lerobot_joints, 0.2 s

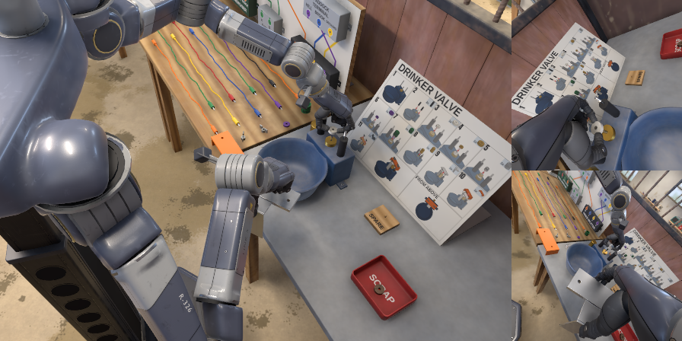R joints 57 51 -95 127 42 -74 20, 365 -65 233, 0 0 -100, 71 71 0, 83, tips 15 -2 125, 24 96 126, 5 96 125, -10 43 56, -22 42 51. L joints 37 73 -102 70 67 -38 17, 617 152 148, 0 1 -100, -90 43 0, 9, tips 17 -30 107, 18 -63 108, 7 -45 63, -11 -43 56, -22 -42 51. Torso joints 720. Base. Camera 215 -581 978, 15 61 -78, 97 -25 -1
{"right_j1.pos": 57.3, "right_j2.pos": 51.5, "right_j3.pos": -95.2, "right_j4.pos": 127.0, "right_j5.pos": 42.4, "right_j6.pos": -73.5, "right_j7.pos": 20.5, "right_grip.pos": 86, "right_thumb_x.pos": 15.0, "right_thumb_y.pos": -2.0, "right_thumb_z.pos": 124.9, "right_index_x.pos": 24.4, "right_index_y.pos": 95.6, "right_index_z.pos": 125.7, "right_middle_x.pos": 5.5, "right_middle_y.pos": 95.9, "right_middle_z.pos": 125.5, "right_ring_x.pos": -9.8, "right_ring_y.pos": 43.4, "right_ring_z.pos": 55.7, "right_little_x.pos": -22.0, "right_little_y.pos": 41.9, "right_little_z.pos": 51.1, "left_j1.pos": 37.4, "left_j2.pos": 73.4, "left_j3.pos": -101.9, "left_j4.pos": 70.4, "left_j5.pos": 66.8, "left_j6.pos": -37.8, "left_j7.pos": 17.1, "left_grip.pos": 10, "left_thumb_x.pos": 17.4, "left_thumb_y.pos": -29.9, "left_thumb_z.pos": 106.6, "left_index_x.pos": 18.2, "left_index_y.pos": -63.1, "left_index_z.pos": 108.3, "left_middle_x.pos": 6.7, "left_middle_y.pos": -45.2, "left_middle_z.pos": 62.5, "left_ring_x.pos": -10.6, "left_ring_y.pos": -42.9, "left_ring_z.pos": 56.2, "left_little_x.pos": -21.9, "left_little_y.pos": -41.8, "left_little_z.pos": 50.6, "t1.pos": 719.7, "forward.pos": 0.0, "left.pos": 0.0, "turn_left.pos": 0.0}

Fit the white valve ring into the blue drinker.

{"right_j1.pos": 57.4, "right_j2.pos": 51.5, "right_j3.pos": -95.2, "right_j4.pos": 127.1, "right_j5.pos": 42.5, "right_j6.pos": -73.6, "right_j7.pos": 20.5, "right_grip.pos": 71, "right_thumb_x.pos": 16.7, "right_thumb_y.pos": 36.9, "right_thumb_z.pos": 123.0, "right_index_x.pos": 23.7, "right_index_y.pos": 75.6, "right_index_z.pos": 126.7, "right_middle_x.pos": 4.8, "right_middle_y.pos": 77.7, "right_middle_z.pos": 123.6, "right_ring_x.pos": -9.9, "right_ring_y.pos": 43.6, "right_ring_z.pos": 55.4, "right_little_x.pos": -21.3, "right_little_y.pos": 41.1, "right_little_z.pos": 51.0, "left_j1.pos": 37.4, "left_j2.pos": 73.3, "left_j3.pos": -101.9, "left_j4.pos": 70.5, "left_j5.pos": 66.6, "left_j6.pos": -37.7, "left_j7.pos": 17.3, "left_grip.pos": 0, "left_thumb_x.pos": 17.7, "left_thumb_y.pos": -34.7, "left_thumb_z.pos": 103.9, "left_index_x.pos": 19.2, "left_index_y.pos": -54.5, "left_index_z.pos": 104.3, "left_middle_x.pos": 6.7, "left_middle_y.pos": -45.2, "left_middle_z.pos": 62.4, "left_ring_x.pos": -10.8, "left_ring_y.pos": -43.2, "left_ring_z.pos": 56.1, "left_little_x.pos": -21.1, "left_little_y.pos": -41.0, "left_little_z.pos": 51.2, "t1.pos": 719.8, "forward.pos": -0.1, "left.pos": 0.0, "turn_left.pos": 0.0}
